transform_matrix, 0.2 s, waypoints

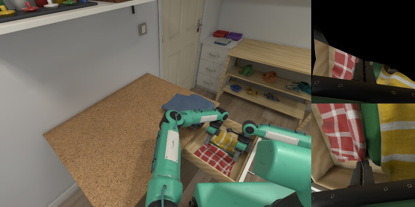R 442 -183 700, -38 26 -89, 66 -60 -45, 4. L 563 -50 698, -35 31 -89, 67 -58 -46, 3. Base. Camera -14 247 1555, 75 3 -66, 0 -100 -4
right matrix: 0.647 0.664 -0.376 0.442 0.761 -0.596 0.258 -0.183 -0.052 -0.453 -0.890 0.700; gripper: 0.004
left matrix: 0.657 0.670 -0.346 0.563 0.754 -0.580 0.308 -0.050 0.006 -0.463 -0.886 0.698; gripper: 0.003
base: 0.000 0.000 0.000

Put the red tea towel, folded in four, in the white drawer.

right matrix: 0.646 0.664 -0.377 0.438 0.761 -0.597 0.254 -0.180 -0.056 -0.450 -0.891 0.700; gripper: 0.008
left matrix: 0.657 0.670 -0.345 0.559 0.754 -0.579 0.310 -0.047 0.008 -0.464 -0.886 0.699; gripper: 0.010
base: 0.000 0.000 -0.001
